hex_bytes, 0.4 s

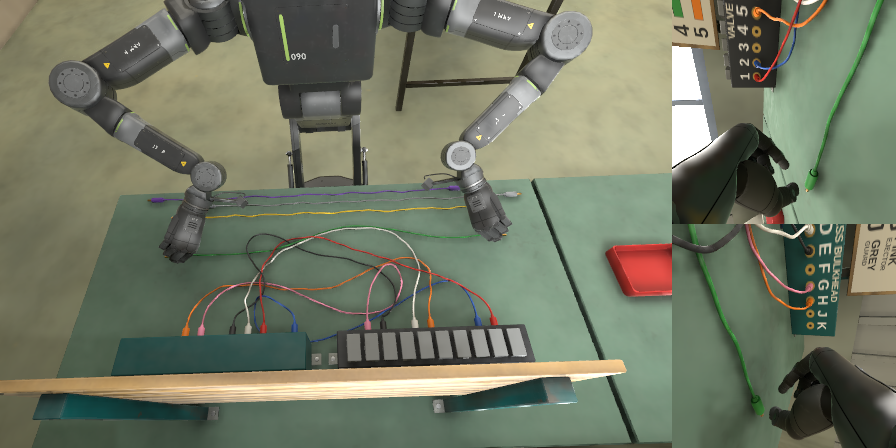R -425 765 367, -71 69 -12, 14 -3 -99, 9, tips 15 30 125, 15 64 125, 6 44 74, -10 41 66, -22 39 60. L 382 765 415, 71 69 -10, 12 3 99, 9, tips 15 -29 124, 15 -64 125, 6 -43 74, -10 -40 66, -22 -39 60. Base. Camera 809, -3 87 50, 100 3 0

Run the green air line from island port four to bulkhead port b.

7FD7B38748697E7867E7180080080080080080080080080080080080080080080082985284B79A7E279BE75800800800800800800800800800800800800800800800800800800
